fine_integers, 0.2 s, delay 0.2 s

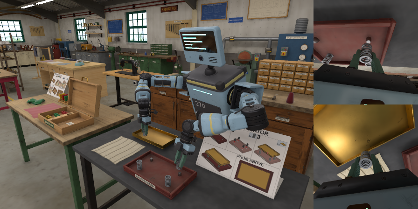R 470 -215 90, 0 0 -100, 0 100 0, 31. L 507 214 88, 34 -1 -94, 1 100 -1, 30. Base. Camera 1109 954 742, -51 -80 -32, -84 54 -2
46987,-21470,8988,65,31412,-4,3106,50662,21379,8846,112,27898,-96,3022,0,0,0

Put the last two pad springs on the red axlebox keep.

50603,-12021,8829,62,31381,46,0,50733,21429,8930,110,27881,-86,15,2,2,0
